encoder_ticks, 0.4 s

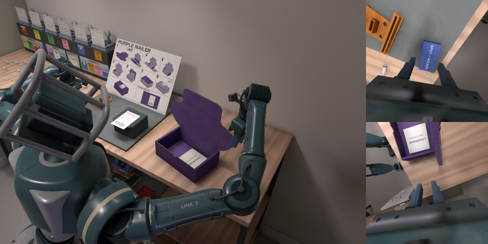R joints 108 42 -82 73 -73 108 -54, 520 -252 1084, 0 18 -98, 100 0 0, 23. L joints 105 99 -93 101 -90 102 -64, 314 550 936, 0 0 -100, -91 -42 0, 58. Torso joints 315. Base. Camera -134 -613 1726, 57 54 -61, 70 -71 2
3278,2528,1117,2876,1212,3271,1436,23,3242,3180,992,3196,1022,3210,1323,58,315,0,0,2048

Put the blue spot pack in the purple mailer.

3277,2528,1117,2875,1212,3271,1436,23,3213,3197,965,3214,1015,3155,1330,58,315,0,0,2048
